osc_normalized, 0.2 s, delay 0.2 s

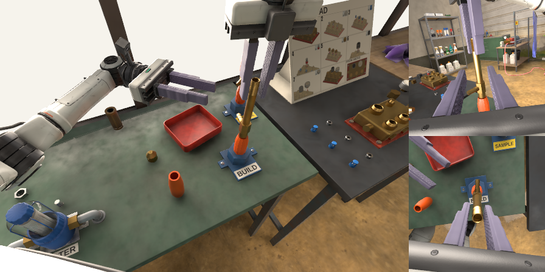R 491 -12 247, 0 0 -100, 35 -94 0, 26. L 511 88 212, -18 -98 3, -98 18 0, 40. Base. Head 12 50. Camera 145 16 502, 63 13 -77, 21 -98 0

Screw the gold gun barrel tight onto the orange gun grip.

[0.000, 0.000, 0.000, 0.000, 0.000, -0.020, 1.00, 0.000, 0.000, 0.000, 0.000, 0.000, 0.000, 0.38, 0.000, 0.000, 0.000, 0.000, 0.000]
